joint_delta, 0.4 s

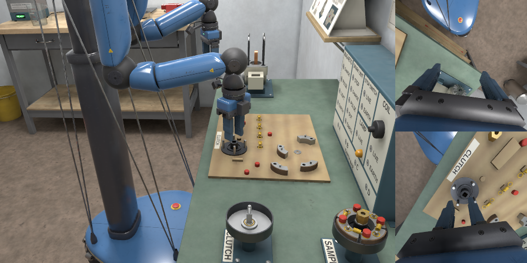R joints -5 -8 109 0 -101 44, 382 -192 73, 0 -1 -100, 64 77 -1, 34. L joints 21 -25 136 0 -112 5, 259 284 154, 0 0 -100, -44 90 0, 94. Torso joints 776. Base. Camera 438 -1113 593, -16 86 -48, 99 15 -5

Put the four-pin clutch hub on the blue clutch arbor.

R472502474505524515500 L501500500500500499500 B500500500
